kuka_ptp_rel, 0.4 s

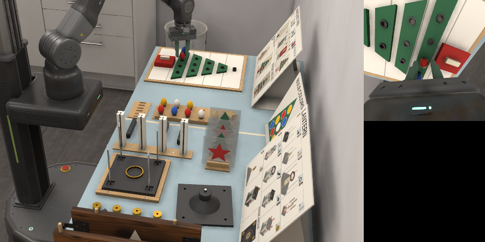R joints -51 48 81 0 51 116, 451 376 52, 0 0 -100, -91 -42 -1, 33. Torso joints 433. Base. Camera 760 -1529 1041, -13 81 -57, 98 17 2

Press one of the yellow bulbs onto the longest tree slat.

PTP_REL {A1 1.22, A2 -4.55, A3 1.40, A4 0.01, A5 3.18, A6 -0.24}
